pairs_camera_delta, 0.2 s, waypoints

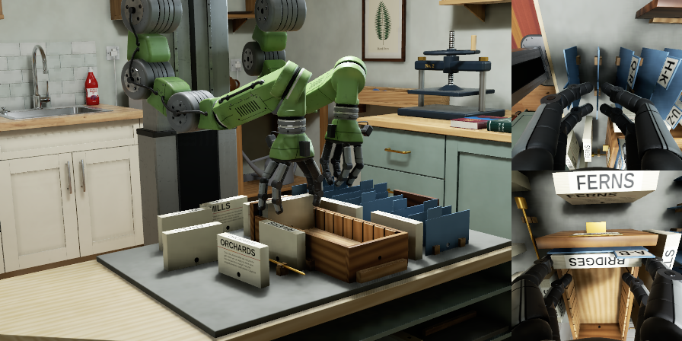R 80 66 1453, 2 98 18, 82 -12 55, 122, tips 18 -69 146, 18 69 146, -18 49 150, -18 -49 150. L 205 23 1646, -7 99 13, 57 15 -81, 11, tips 18 14 146, 18 -13 147, -18 -13 147, -18 13 147. Base. Camera 446, -3 -98 -19

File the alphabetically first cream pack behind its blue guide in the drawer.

R: position x=+0 y=+1 z=+0 rotation rx=+0.0 ry=+0.0 rz=-0.1 grip=+1 thumb thumb_x=+0 thumb_y=-1 thumb_z=+0 index index_x=+0 index_y=+1 index_z=+0 middle middle_x=+0 middle_y=+2 middle_z=+0 ring ring_x=+0 ring_y=-2 ring_z=+0 | L: position x=+0 y=+1 z=+0 rotation rx=-0.1 ry=+0.0 rz=-0.1 grip=-8 thumb thumb_x=+0 thumb_y=-4 thumb_z=+0 index index_x=+0 index_y=+5 index_z=+0 middle middle_x=+0 middle_y=+5 middle_z=+0 ring ring_x=+0 ring_y=-5 ring_z=+0 | base forward=+0 left=+0 turn_left=+0.0
